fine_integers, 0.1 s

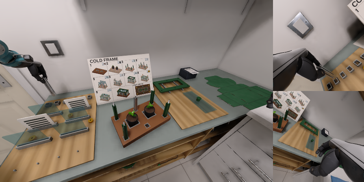R 425 -427 1051, 0 0 -100, 100 6 0, 46, tips 15 16 124, 24 77 125, 6 77 125. L 579 555 1020, 3 1 -100, -92 -39 -3, 3, tips 16 -33 124, 16 -58 126, 6 -44 66. Base. Head 6 37. Camera 199 9 1271, 79 8 -61, 10 -99 0
42496,-42742,105143,21470,22896,16,4599,1504,1642,12430,2375,7735,12538,647,7747,12534,57887,55486,101995,-26003,17185,-325,271,1556,-3342,12404,1639,-5830,12551,637,-4397,6572,0,0,0,1005,6502

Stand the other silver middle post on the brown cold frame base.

42512,-42746,105128,21472,22900,17,4598,1517,1629,12430,2368,7674,12533,645,7775,12532,58116,51087,104895,-26197,16988,-217,0,1740,-4852,11898,1874,-4229,11944,635,-4394,6372,-8,2,0,1028,6504
